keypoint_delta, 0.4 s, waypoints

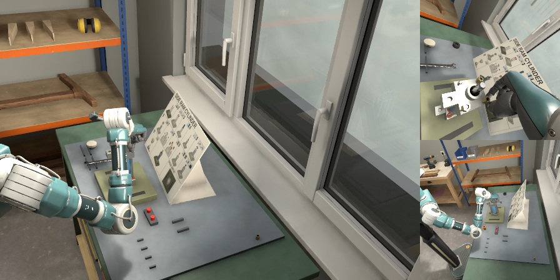R -239 917 1292, 2 100 4, 32 -5 95, 0, tips 9 40 123, 16 59 126, 7 45 70, -10 41 62, -22 41 56. Base. Camera 1920, 3 56 83, 100 -6 0

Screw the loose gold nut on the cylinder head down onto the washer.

R497499500498501493503500507t501493501i504505500m500500499r500500499l501500499 B500500501
